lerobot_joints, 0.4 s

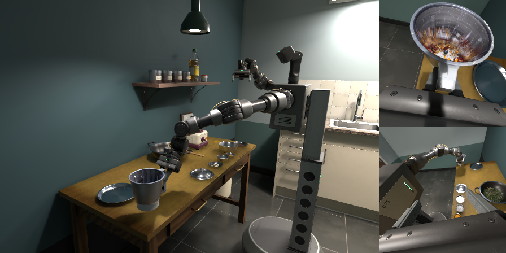R joints 101 38 -53 106 -63 47 -91, 419 -68 580, -27 83 -49, 95 30 -2, 110. L joints 79 70 -107 56 -53 -31 -18, 439 862 131, 4 70 -72, 100 -7 0, 23. Torso joints 777. Camera -173 1601 612, 51 -83 -22, -85 -53 2
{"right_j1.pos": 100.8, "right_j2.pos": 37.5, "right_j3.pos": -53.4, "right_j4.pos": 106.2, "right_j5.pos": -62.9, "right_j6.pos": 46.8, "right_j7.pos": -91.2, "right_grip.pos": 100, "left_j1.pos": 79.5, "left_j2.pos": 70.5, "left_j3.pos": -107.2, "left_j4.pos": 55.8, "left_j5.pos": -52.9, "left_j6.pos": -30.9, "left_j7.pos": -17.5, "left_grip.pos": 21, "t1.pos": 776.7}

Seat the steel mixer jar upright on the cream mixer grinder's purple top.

{"right_j1.pos": 100.8, "right_j2.pos": 37.7, "right_j3.pos": -53.3, "right_j4.pos": 106.3, "right_j5.pos": -62.9, "right_j6.pos": 46.9, "right_j7.pos": -91.2, "right_grip.pos": 100, "left_j1.pos": 93.2, "left_j2.pos": 75.3, "left_j3.pos": -107.4, "left_j4.pos": 66.3, "left_j5.pos": -64.9, "left_j6.pos": -37.3, "left_j7.pos": -17.6, "left_grip.pos": 0, "t1.pos": 776.1}
